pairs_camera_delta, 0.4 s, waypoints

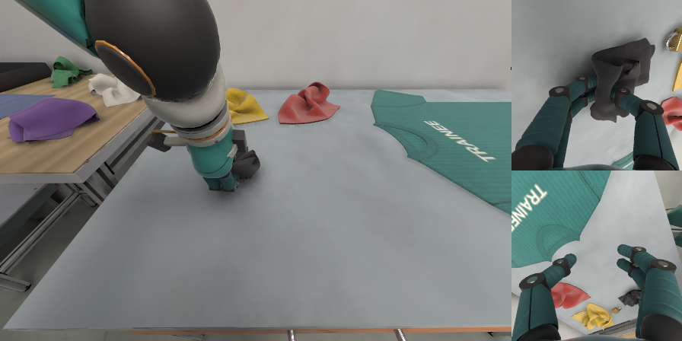R 345 -129 204, -1 73 68, -53 57 -62, 60, tips 0 -39 146, 12 38 147, -12 38 147. L -50 8 325, 4 40 92, 7 -92 39, 7, tips 0 22 145, 12 -2 146, -12 -2 145. Base. Head -3 43. Camera 404, 0 -73 -68

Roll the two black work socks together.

R: position x=+0 y=+0 z=+0 grip=+1 thumb thumb_x=+0 thumb_y=+0 thumb_z=+0 index index_x=+0 index_y=+1 index_z=+0 middle middle_x=+0 middle_y=+0 middle_z=+0 | L: position x=-2 y=+2 z=-2 rotation rx=-0.1 ry=-0.1 rz=+0.1 grip=-7 thumb thumb_x=+0 thumb_y=-26 thumb_z=-12 index index_x=+0 index_y=+19 index_z=-11 middle middle_x=+0 middle_y=+18 middle_z=-10 | base forward=+0 left=+0 turn_left=+0.0
